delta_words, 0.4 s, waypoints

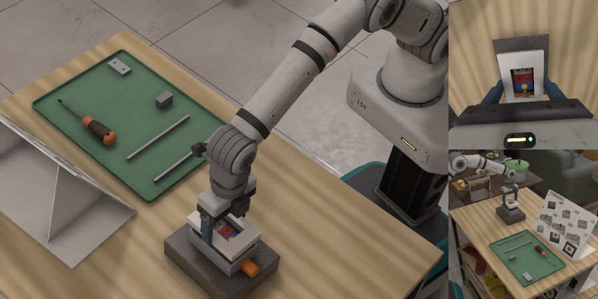R 74 1189 858, 0 100 1, 71 0 70, 81. Camera 1320, 5 75 66, 100 -6 0

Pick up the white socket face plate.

R down 5 tipaway 0 close 10
